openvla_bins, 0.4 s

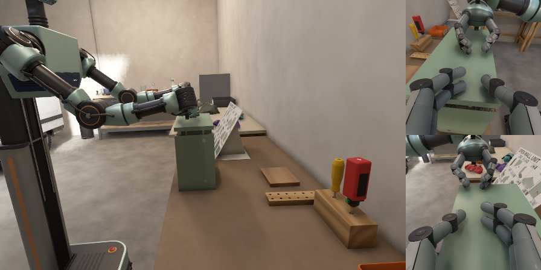R -72 -94 1049, -6 13 99, 100 -6 7, 21, tips 0 -20 145, 12 19 147, -12 18 147. L -76 -120 1150, 10 59 -80, -99 7 -7, 21, tips 0 20 146, 12 -19 147, -12 -18 146. Base. Camera 458, -4 -97 -25

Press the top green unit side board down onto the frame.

128 145 133 128 128 128 43 128 128 128 128 128 128 128 128 128 128 145 132 128 128 128 45 128 128 128 128 128 128 128 127 128 128 128 128
